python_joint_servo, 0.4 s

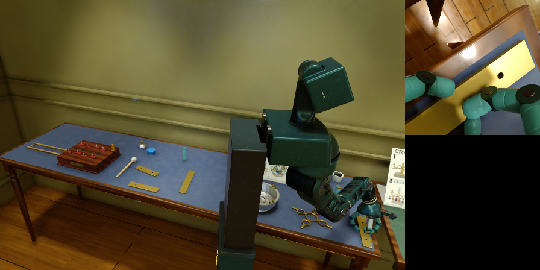R joints -43 39 58 -28 -77 -156, 496 286 5, -9 -33 -94, -96 -22 16, 23, tips 0 -30 137, -1 -1 125, -25 15 137. Torso joints 626. Base. Camera -201 -725 956, -5 90 -44, 100 7 3
arm.servo_j([-0.754, 0.681, 1.006, -0.489, -1.339, -2.716])
arm.gripper.move(0.023)
arm.move_thumb(0.000, -0.030, 0.137)
arm.move_index(-0.001, -0.001, 0.125)
arm.move_middle(-0.025, 0.015, 0.137)
torso.move(0.626)
base.move(0.000, 0.000, 0.000)

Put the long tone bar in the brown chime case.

arm.servo_j([-0.754, 0.678, 1.041, -0.485, -1.372, -2.734])
arm.gripper.move(0.008)
arm.move_thumb(0.000, -0.013, 0.127)
arm.move_index(-0.001, -0.001, 0.126)
arm.move_middle(0.001, 0.000, 0.120)
